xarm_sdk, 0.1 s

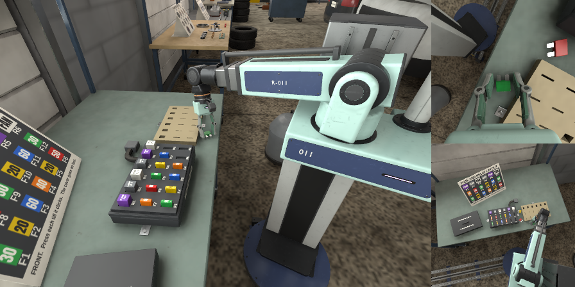R 2 -439 18, 19 24 -95, 79 -62 0, 39. Base. Camera 646 -88 537, -71 -35 -62, -44 90 0
arm.set_servo_cartesian([2.1, -438.7, 17.5, 179.9, -18.2, 51.8])
arm.set_gripper_position(347)
base.move(0.0, 0.0, 0.0)

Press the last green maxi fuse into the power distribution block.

arm.set_servo_cartesian([2.0, -438.9, 16.5, 179.8, -18.2, 51.8])
arm.set_gripper_position(223)
base.move(0.2, 0.1, 0.0)
